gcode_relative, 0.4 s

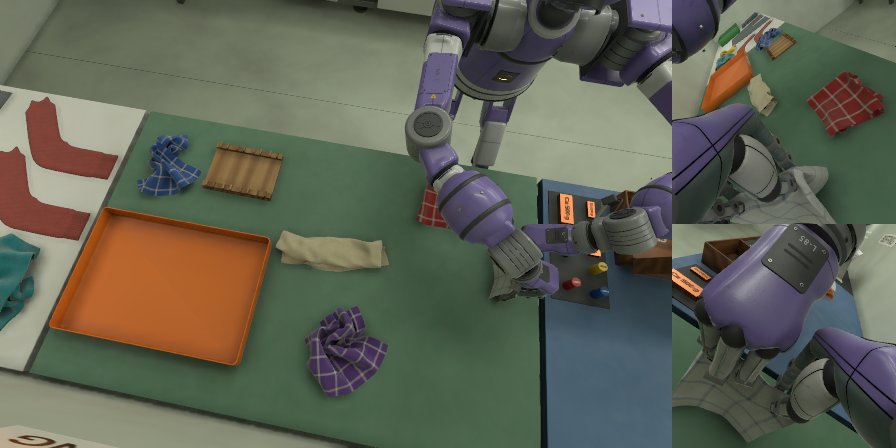R 595 69 134, 0 0 -100, -1 100 0, 1, tips 15 36 125, 21 52 126, 3 51 126, -13 47 122. L 512 70 135, 1 0 -100, -1 100 0, 1, tips 14 -34 125, 22 -49 125, 4 -51 125, -13 -48 122. Base. Camera 880 -323 971, -37 -6 -93, -19 98 2

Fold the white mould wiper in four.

T1 G91 G1 X-2.1 Y10.6 Z18.0 A0.0 B0.0 C0.0 S0.0
T2 G91 G1 X-1.4 Y9.8 Z17.1 A0.0 B0.0 C0.0 S0.0
